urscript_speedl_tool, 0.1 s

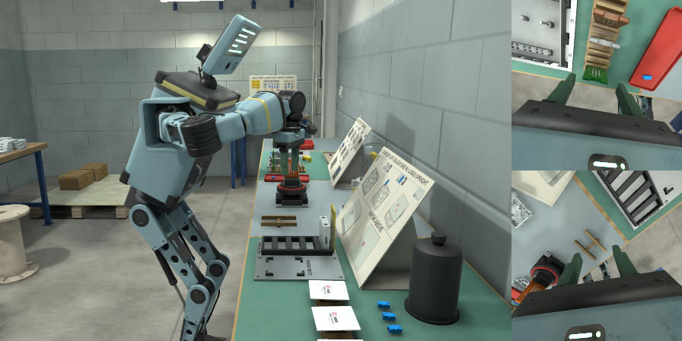R 102 302 1217, 0 100 0, -54 0 -84, 56. L 92 365 2005, 0 100 1, -6 1 -100, 74. Base. Camera 506, 0 24 97, 100 1 0

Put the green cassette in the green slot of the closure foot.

speedl(in_tool([0.000, 0.000, 0.000, 0.00, 0.00, 0.00]), a=5) # right
rq_move(125) # right
speedl(in_tool([-0.001, 0.000, 0.070, 0.00, 0.00, 0.00]), a=5) # left
rq_move(83) # left
set_base([0.000, 0.000, 0.00])
